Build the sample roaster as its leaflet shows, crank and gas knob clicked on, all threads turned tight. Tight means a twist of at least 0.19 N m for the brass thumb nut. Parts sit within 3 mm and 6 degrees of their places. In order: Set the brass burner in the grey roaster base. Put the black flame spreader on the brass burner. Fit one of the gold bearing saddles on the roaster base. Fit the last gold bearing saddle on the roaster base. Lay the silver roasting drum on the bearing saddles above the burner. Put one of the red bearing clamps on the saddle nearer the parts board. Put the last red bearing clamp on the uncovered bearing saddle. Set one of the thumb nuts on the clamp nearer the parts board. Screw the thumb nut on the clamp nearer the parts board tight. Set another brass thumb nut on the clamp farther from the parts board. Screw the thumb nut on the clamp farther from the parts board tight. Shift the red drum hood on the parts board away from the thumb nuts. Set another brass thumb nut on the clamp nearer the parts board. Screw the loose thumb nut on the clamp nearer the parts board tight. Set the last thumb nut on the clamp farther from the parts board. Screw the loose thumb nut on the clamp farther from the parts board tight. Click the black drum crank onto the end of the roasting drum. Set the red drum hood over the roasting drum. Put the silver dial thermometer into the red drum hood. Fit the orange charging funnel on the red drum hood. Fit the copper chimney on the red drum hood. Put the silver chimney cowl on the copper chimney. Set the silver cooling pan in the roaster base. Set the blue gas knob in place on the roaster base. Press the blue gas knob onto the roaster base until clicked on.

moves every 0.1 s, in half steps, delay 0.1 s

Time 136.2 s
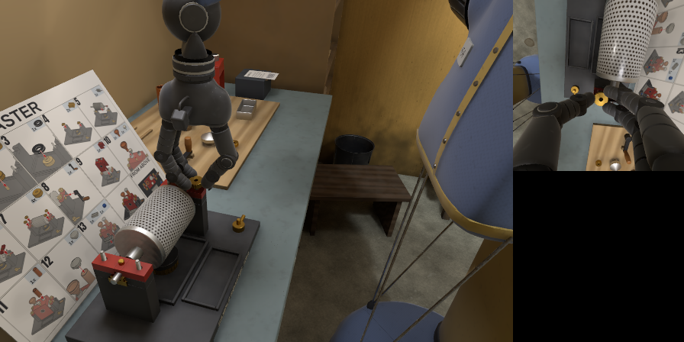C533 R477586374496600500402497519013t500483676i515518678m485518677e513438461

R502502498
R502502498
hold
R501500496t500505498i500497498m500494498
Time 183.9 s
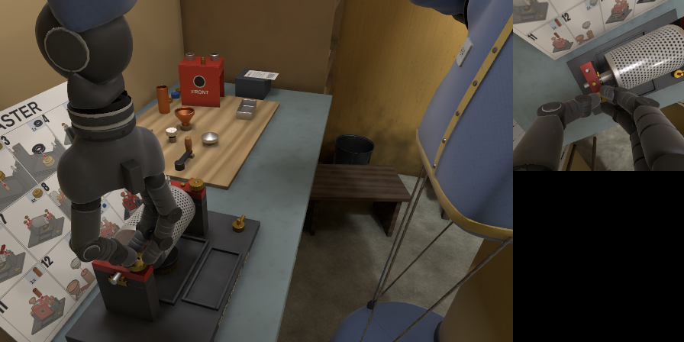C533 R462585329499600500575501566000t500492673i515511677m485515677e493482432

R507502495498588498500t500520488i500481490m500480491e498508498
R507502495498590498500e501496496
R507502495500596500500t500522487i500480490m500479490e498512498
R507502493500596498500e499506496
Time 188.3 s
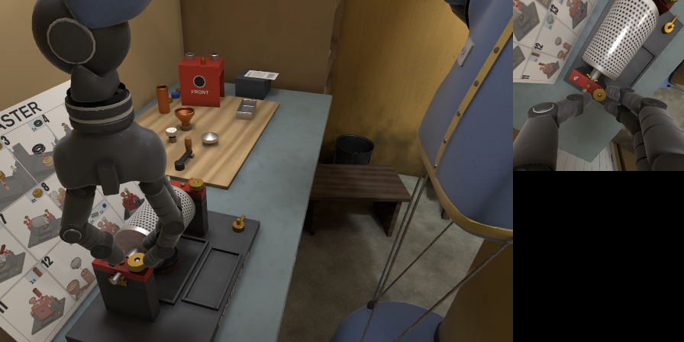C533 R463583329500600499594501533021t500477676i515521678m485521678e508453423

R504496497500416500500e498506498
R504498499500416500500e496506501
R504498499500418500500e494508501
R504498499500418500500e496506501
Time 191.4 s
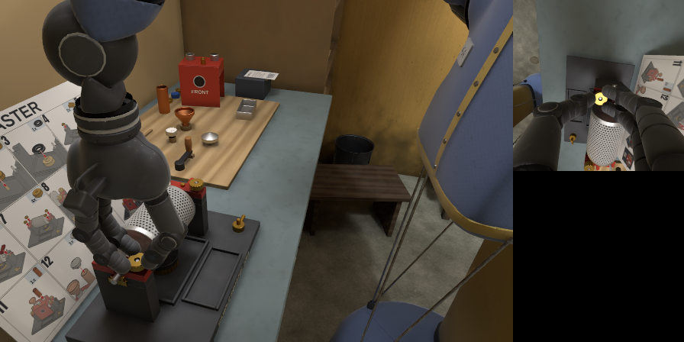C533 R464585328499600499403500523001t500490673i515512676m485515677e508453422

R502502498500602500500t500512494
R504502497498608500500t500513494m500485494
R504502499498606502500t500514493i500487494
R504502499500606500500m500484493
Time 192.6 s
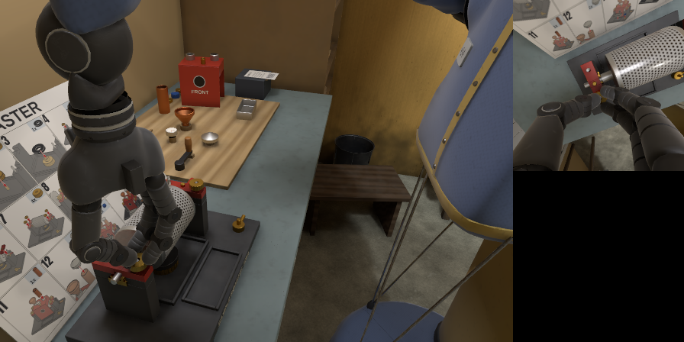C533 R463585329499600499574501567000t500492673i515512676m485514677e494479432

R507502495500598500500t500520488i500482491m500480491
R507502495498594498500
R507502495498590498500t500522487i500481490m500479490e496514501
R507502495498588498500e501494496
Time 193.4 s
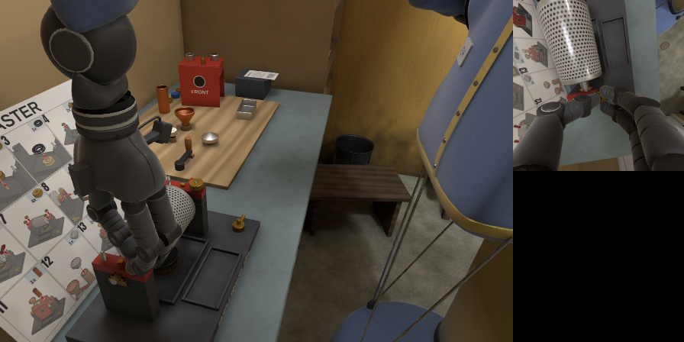C533 R463585330498600500580501440000t500491673i515511676m485514677e492485433

R505502493498588498500e496516499
R505502495498588500500e500500500
R505502495498586500500e498506500
R505502495498586500500
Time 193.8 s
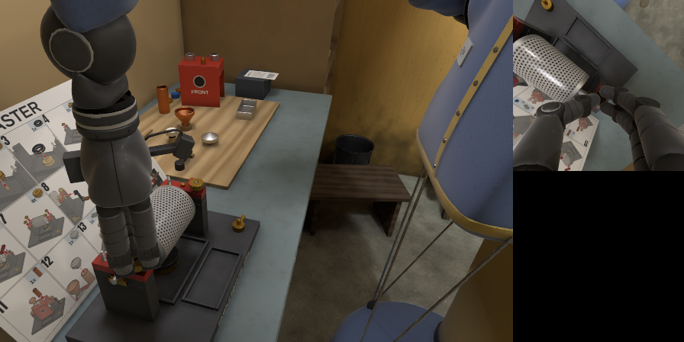C533 R464585330499600500520500402000t500491673i515511676m485514677e492485433

R505502495498588500500e498506502
R505502495498588500500e502494500
R505502495498588500500
R505502495496588501500e498502502
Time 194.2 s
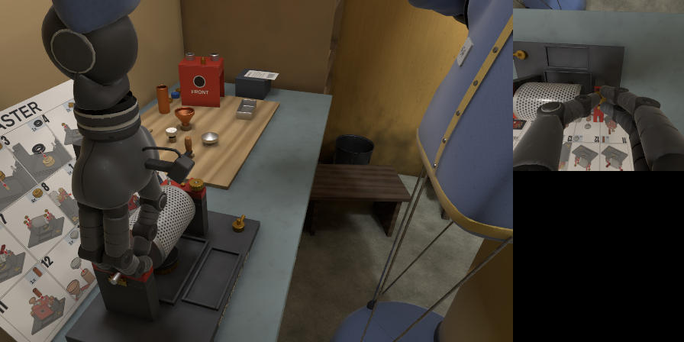C533 R464585330499600500464500407000t500492673i515511676m485514677e492484432

R505502495496592501500e500496502
R505502495498594500500
R505502495498564500500
R504502497498526500500
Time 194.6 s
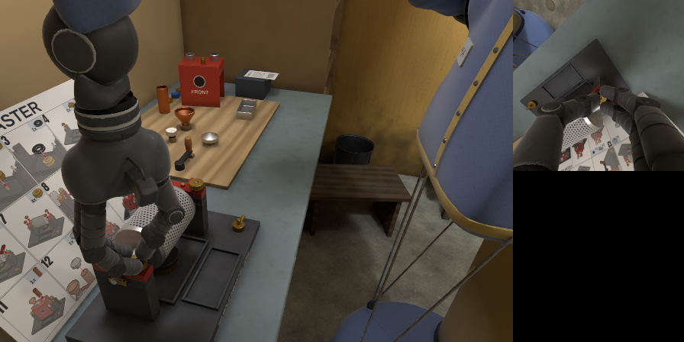C533 R464585329499600500413499451000t500492673i515511676m485514677e492485433

hold
R504502497500500500500
hold
hold
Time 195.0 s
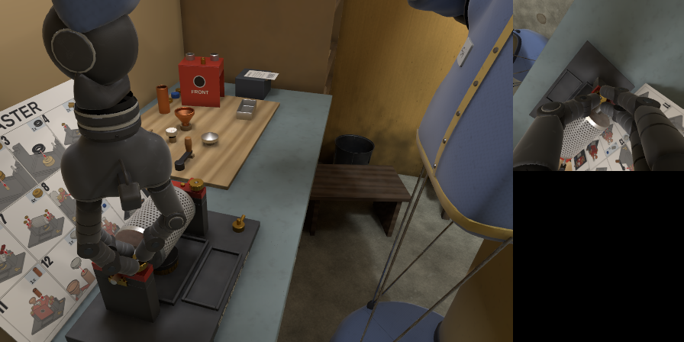C533 R464585329499600500408499461000t500492673i515511676m485514677e492487433

R504498497t500516491i500486493m500484492e502494500
R504490497t500502498i500497498m500495497e506478499
R504488497500472500500t500489503i500507501m500505500e512460498
R504486499500436500500t500486504i500510502m500507501e516450496
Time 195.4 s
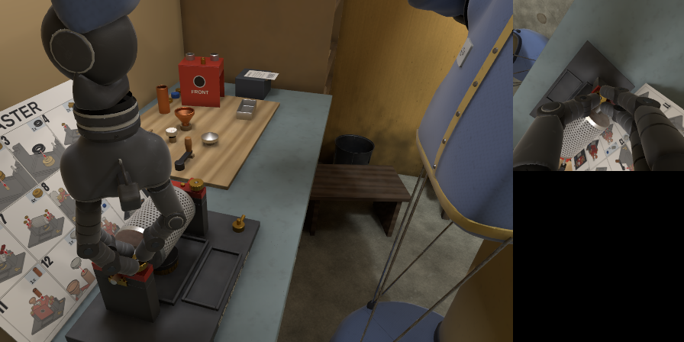C533 R464585329500600500408500461000t500492673i515511676m485514677e492484433

R504488501500414500500t500486504m500508502
R500494502500408500500t500494501m500504501
R498498502500404500500e512470496
R498498502500400500500
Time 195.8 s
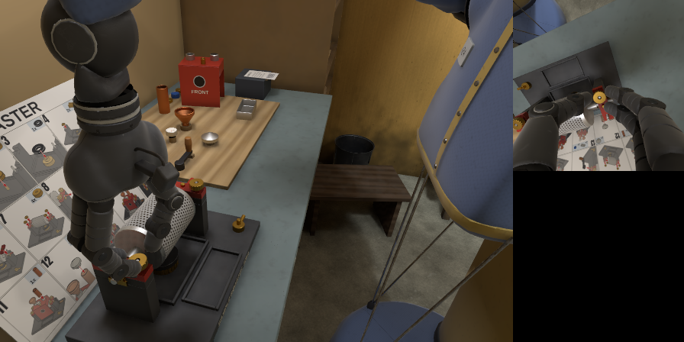C533 R464583329499600500451499413021t500477676i515521678m485521678e496473431

R500496500500400500500e517464489
R500496500500406500500
R500498500500412500500
R500498500500412500500
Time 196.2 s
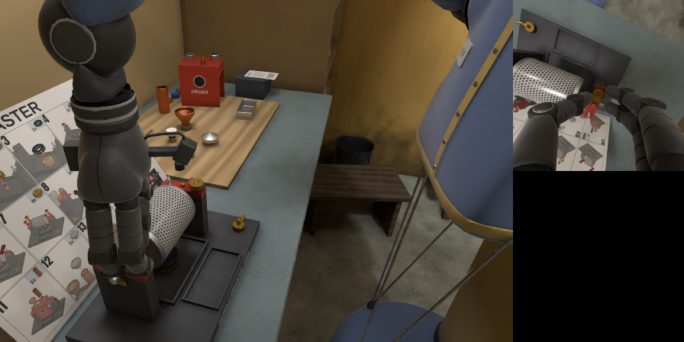C533 R464583329499600499522499402021t500477676i515521678m485521678e500465429

R500498500500406500500
R500496500500400500500
R502496500502398500500
R500496500500400500500
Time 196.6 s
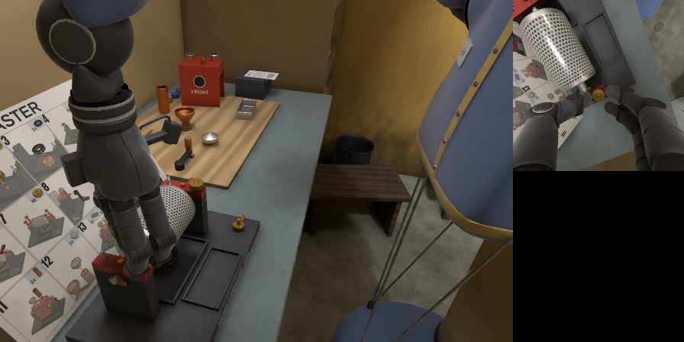C533 R463583329500600499575500434021t500477676i515521678m485521678e503460427

R502498498500408500500
R502498500500414500500
R502498500500416500500e509488491
R502496498500418500500e498502500
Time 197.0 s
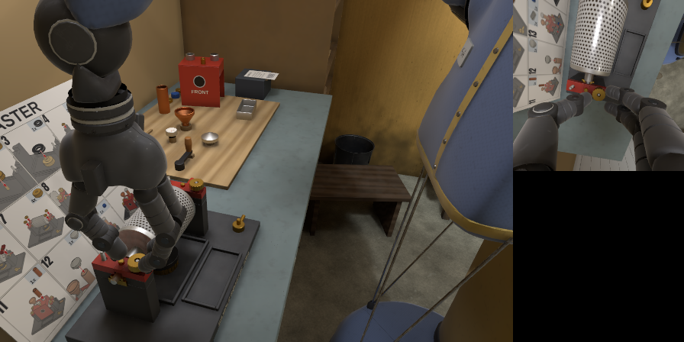C533 R463583329500600500600500498021t500477676i515521678m485521678e508453423

R502498500500418500500e492510503
R502498500500418500500e496506501
R504498499500418500500e494508503
R504496499500418500500e498504500
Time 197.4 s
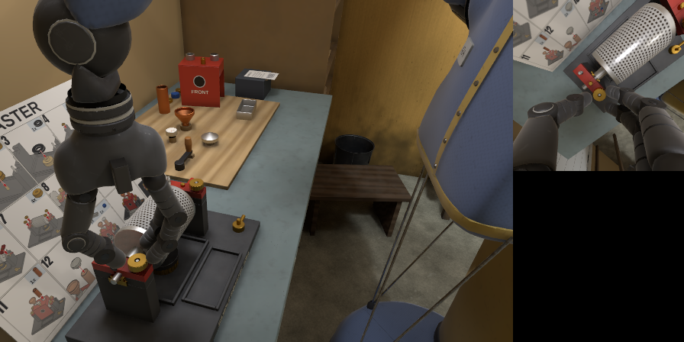C533 R463583328500600499582501557021t500477676i515521678m485521678e508453423

R504498499500416500500e496508501
R504498497500416500500e501500496
R504498499500418500500e500502498
R504496499500418500500e498502500
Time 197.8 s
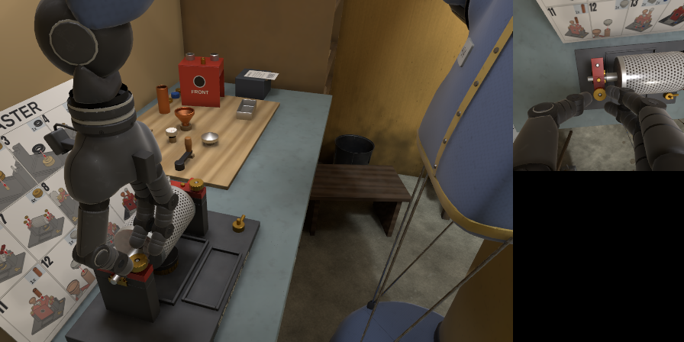C533 R464583328500600499533501594021t500477676i515521678m485521678e508453422

R502498502500418500500e494508503
R502496502500416500500e494508503
R504498501500416500500e498506500
R504498499500418500500e502498498
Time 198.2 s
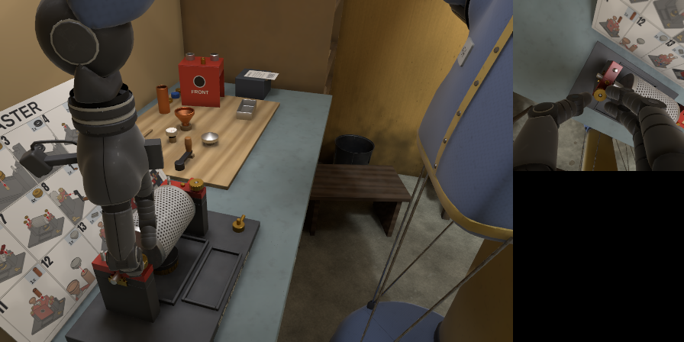C533 R464583328500600499472501596021t500477676i515521678m485521678e507453423

R504498499500418500500e500500498
R502498502500418502500e496506503
R503502504500418500500e496508501
R502506502500416500500e499502496
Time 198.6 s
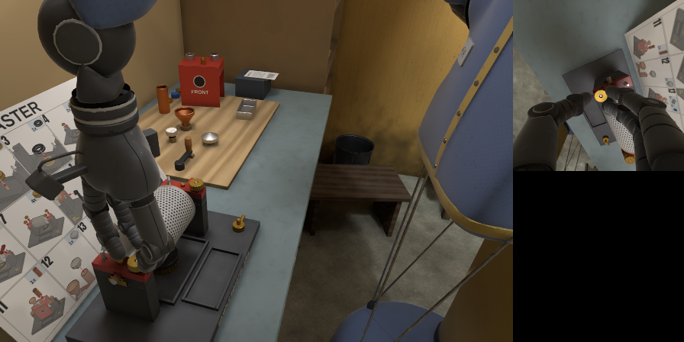C533 R464583328499600499417500555021t500477676i515521678m485521678e508453423

R502508502500432500500e501500494
R502508502500466500500e497506494
R502506500e495508497
Re496508499
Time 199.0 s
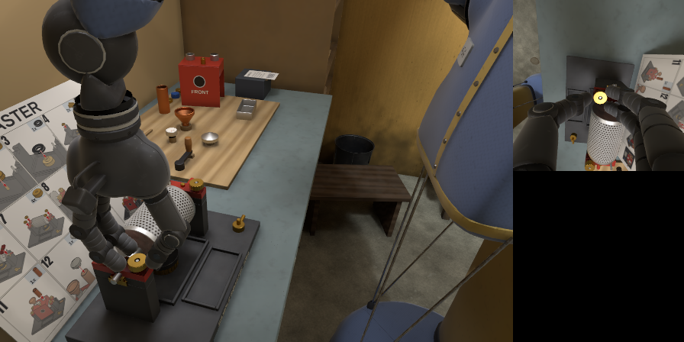C533 R464585329500600499402500519021t500477676i515521678m485521678e508453422

hold
hold
hold
Rt500504500i500495500m500495500
hold
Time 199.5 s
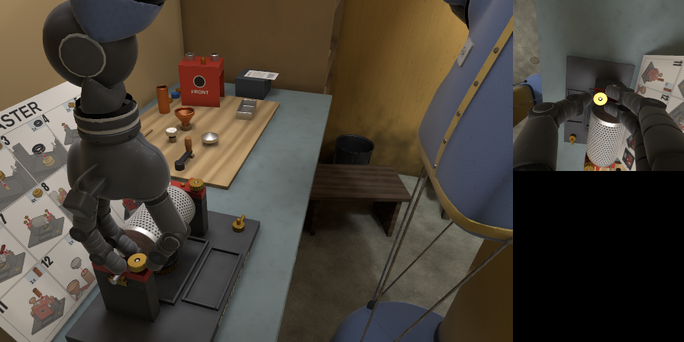C533 R464586329500600499402500519021t500477676i515521678m485521678e508453422

Rt500504500i500495500m500499500
Rt500504501i500495500m500501500
Rt500503499i500496499m500496499
Rt500515493i500488495m500485495
Rt500522489i500482492m500479492
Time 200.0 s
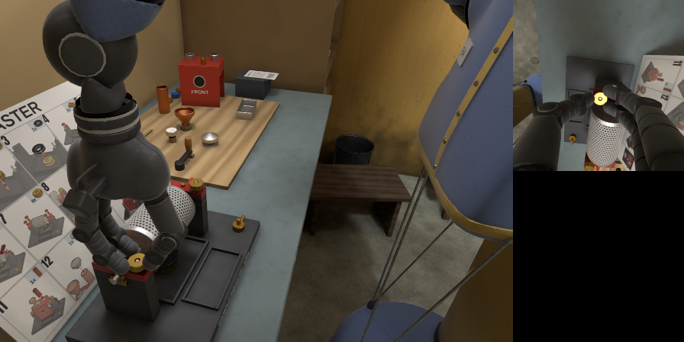C533 R464586329500600499402500520013t500482677i515517679m485519678e508453422

Rt500520490m500482493
R502500500500520500500t500516493i500486494
R504502499500562500500t500512494i500487494
R504502497500594500500i500486494
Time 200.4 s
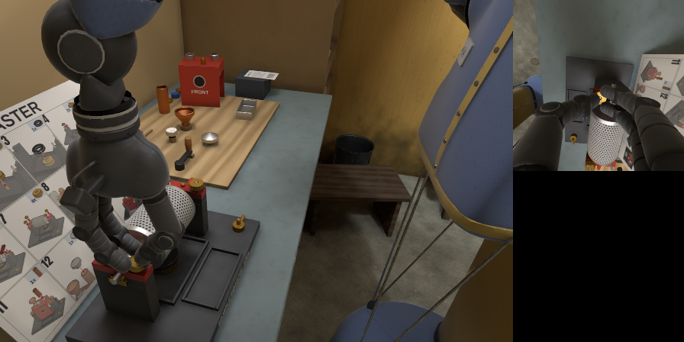C533 R464585329499600499405500531000t500491672i515512677m485514677e506455424

R504502497500608500500t500513493i500486493m500485493
R504502497500608500500t500514493i500485493m500484493
R506502497500606500500
R506502497500606500500t500515492i500484492m500483492
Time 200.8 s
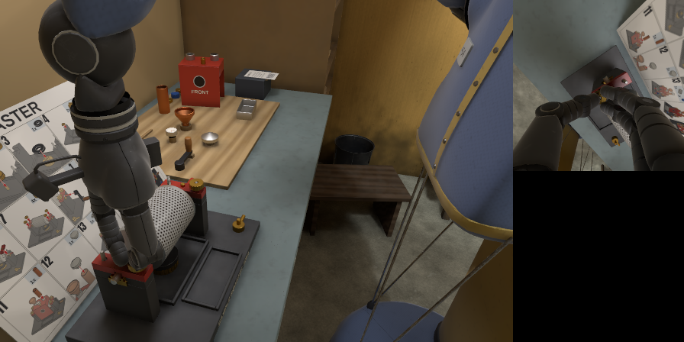C533 R463585328499600499446500584000t500491672i515512677m485514677e502462427

R506502497500604500500
R506502497498604500500t500516491i500483492m500482492
R506502497498604500500
R506502497500604498500t500518490i500482491m500481491
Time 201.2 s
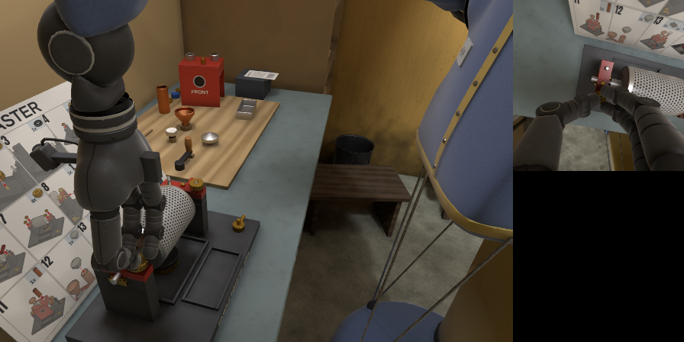C533 R463585329499600499521501598000t500491673i515512677m485514677e497472430

R505502495500602498500
R505502495500600500500t500519489i500481491m500480491
R507502495498598500500
R505502495498598500500t500520488i500480490m500479490
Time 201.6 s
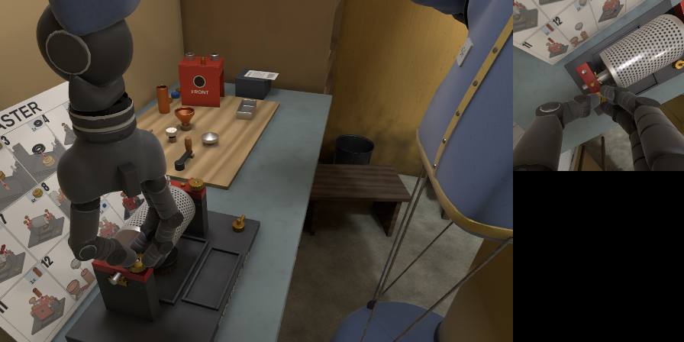C533 R463585329499600500587501549000t500491673i515511677m485514677e493482432

R505502495498596498500
R505502495498592498500e494522499
R505502495498588500500e502494498
R505502495498588500500
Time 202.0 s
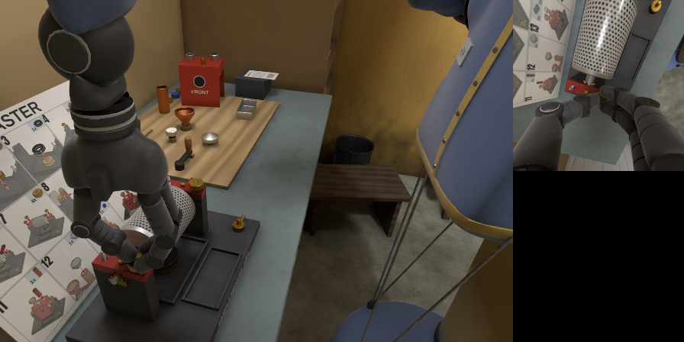C533 R463585330499600500599501490000t500490673i515511677m485513677e492486433

R505502495498588500500e496512501
R503502495498588498500e501496496
R503502495498588498500
R505502495498588500500e494522503
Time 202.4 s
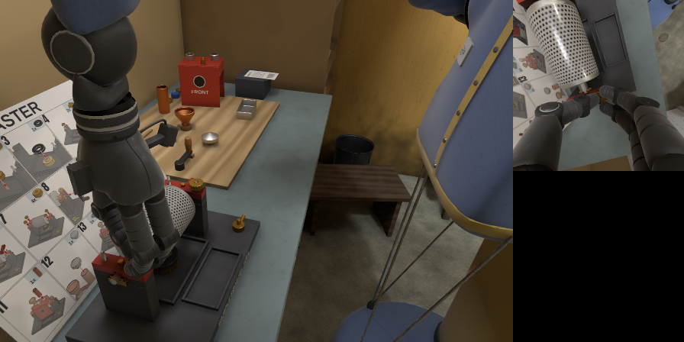C533 R463585330499600500567500426000t500490673i515511676m485513677e492485433

R503502495498588500500e500500498
R503502495498586500500
R506502497498586500500e495518505
R506502497498588500500e499506504
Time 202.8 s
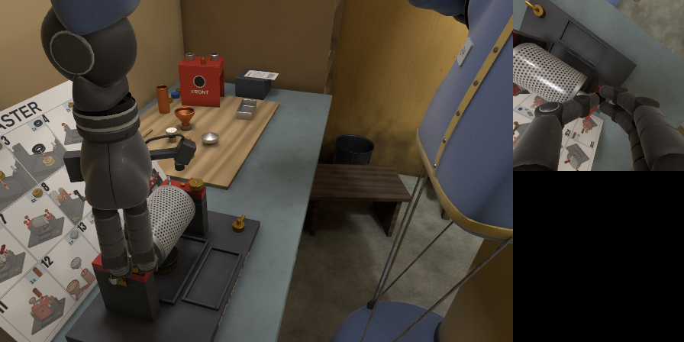C533 R464585330499600500517500401000t500490673i515510676m485512677e492485433

R506502497498588500500e500496502
R506502497498588500500
R506502497498588500500e498504502
R506502497498590500500e502496500
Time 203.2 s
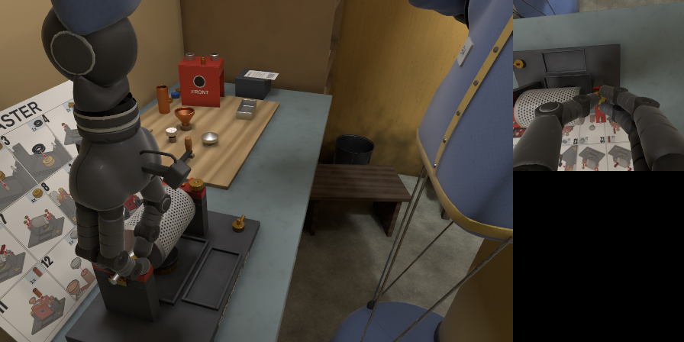C533 R464585329499600500453499412000t500490673i515511676m485513677e492486433

R508502497498596500500
R508502497498576500500
R506502497500538500500
hold
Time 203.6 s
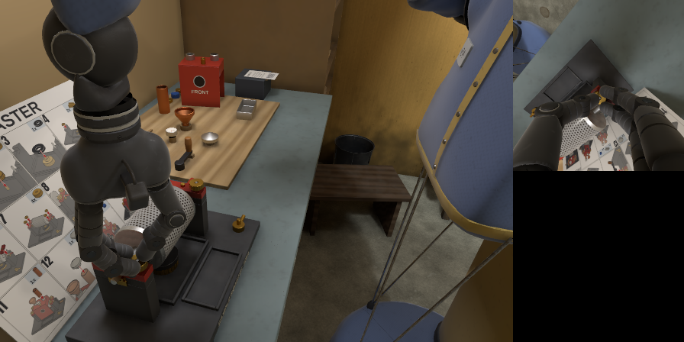C533 R464585329499600499409499459000t500490672i515511677m485513677e492487433

hold
R506494497i500481490m500480490e502490502
R506488499500494500500t500513493i500488493m500486493e508470499
R506486499500468500500t500499500i500500498m500498498e514452496
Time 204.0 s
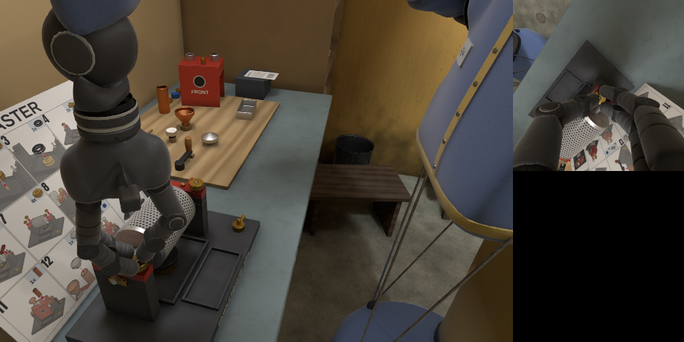C533 R464585329499600500408499461000t500490673i515511677m485513677e492487433

R506482499500440500500t500489504i500509501m500507501e516452496
R504482499500422500500t500487504i500511502m500508501e513460494
R502492502500410500500m500507501e511468494
R498498502500402498500t500496501i500504501m500503501e511470494
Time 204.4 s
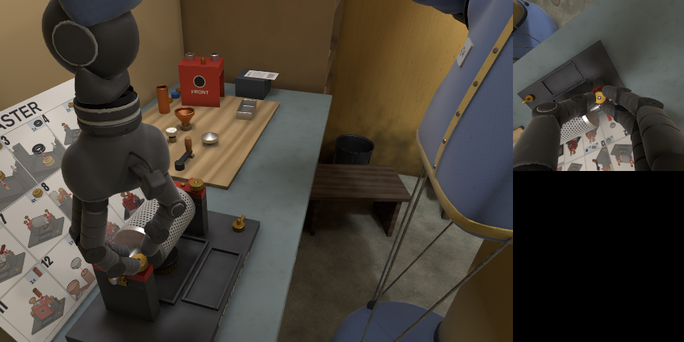C533 R464583329499600499429499429013t500482676i515517677m485518677e495477432

R498498502502400498500
R498498502500400500500
R500498500500404500500e517464489
R502496500500410500500
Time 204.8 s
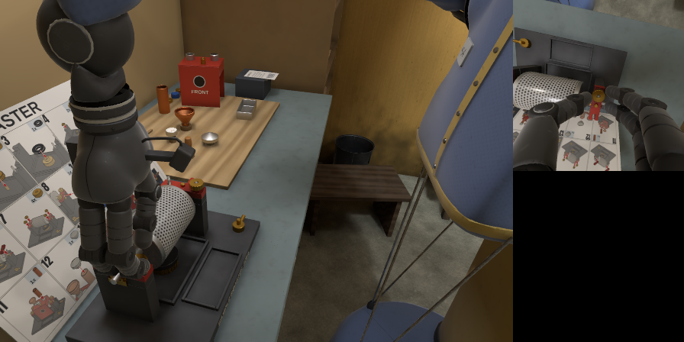C533 R464583329500600499505499400021t500478676i515521678m485521678e499467430

R502496498500414500500e511480490
R500498500500410500500
R498498500500402500500
R500496500500398500500
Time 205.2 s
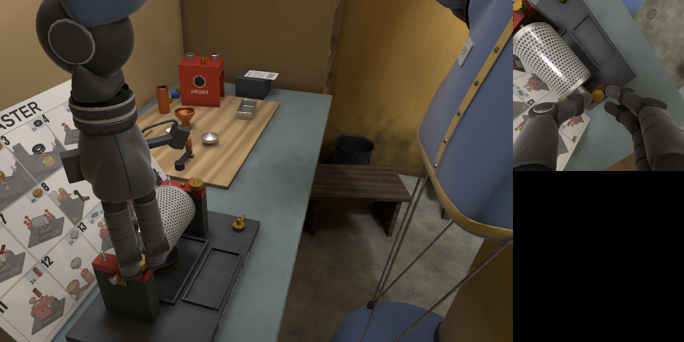C533 R463583329500600499560500420021t500478676i515521678m485521678e501463428

R502496498500396500500e525460480
R502498498500402500500
R502498500500412500500
R502498500500418500500e511486490
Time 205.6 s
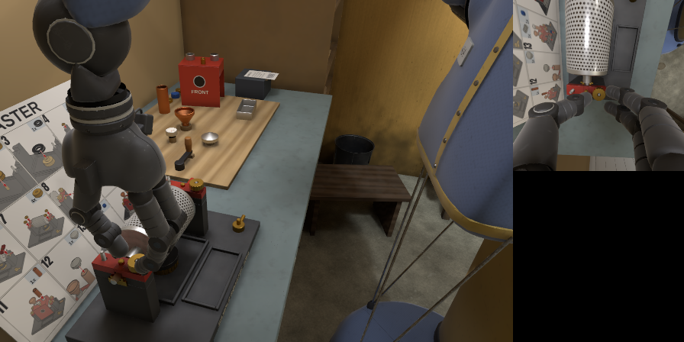C533 R463583329500600500599500483021t500478676i515521678m485521678e507454423

R502496500500420500500e498504500
R502496500500418500500e493512505
R502498500500418500500e496506503
R504498499500418500500e496506501
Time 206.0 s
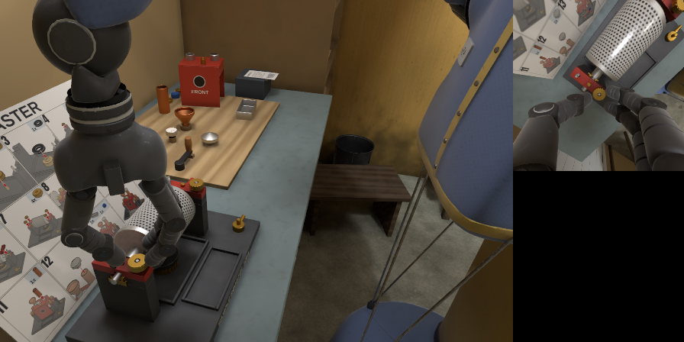C533 R463583328500600500586500550021t500478676i515521678m485521678e508453422

R504498499500418500500e498504500
R504498499500416500500e494510503
R504496499500416500500e498504500
R502496500500418500500e496506501
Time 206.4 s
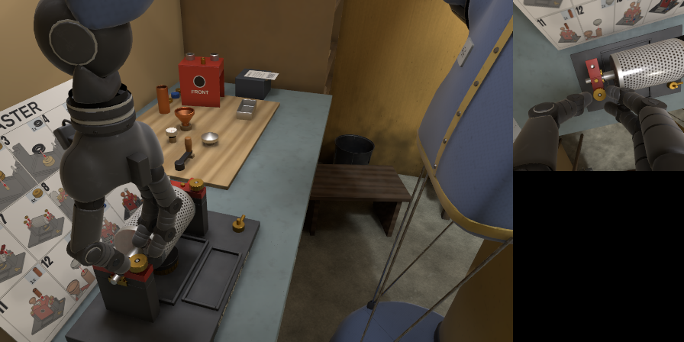C533 R464583328500600499540501591021t500478676i515521678m485521678e508453423

R504498499500418500500e500502498
R504498499500418500500e498504500
R504498499500418500500e498502500
R502498502500418500500e496504501
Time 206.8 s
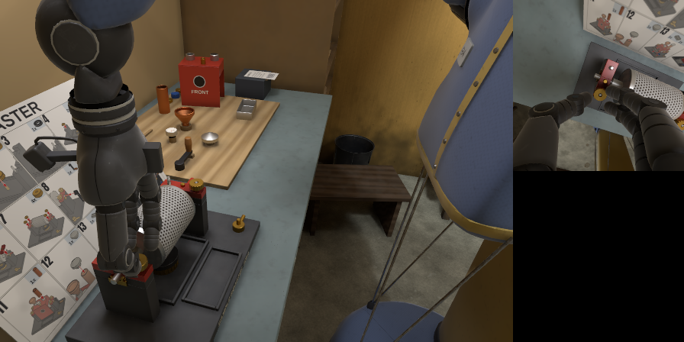C533 R464583328500600499487501599021t500478676i515521678m485521678e508453423

R504498501500418500500e498502500
R504500501500418500500e498504500
R502504502500416500500e496508499
R502508502500418500500e494512499
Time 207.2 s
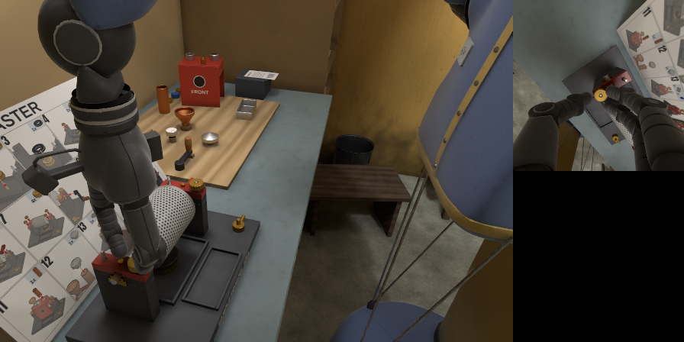C533 R464583328500600499432500573021t500478676i515521678m485521678e508453423

R502508502500442500500e497508496
R502508502500476500500e497508496
R502504500
hold
